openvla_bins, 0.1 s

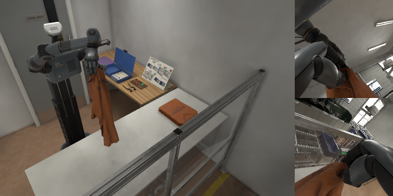R -316 -161 1164, -3 90 43, -3 43 -90, 0, tips 17 44 121, 24 58 125, 6 55 125, -13 49 121. L -360 -148 1263, 5 74 -67, 7 66 75, 0, tips 17 -44 121, 24 -57 126, 6 -54 125, -13 -49 121. Base. Camera 2195, 2 -80 -60

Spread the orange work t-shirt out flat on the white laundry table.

129 127 127 126 125 126 0 128 128 128 128 128 128 128 128 128 128 128 128 128 126 128 129 121 139 0 128 128 128 128 128 128 128 128 128 128 128 128 128 128 128
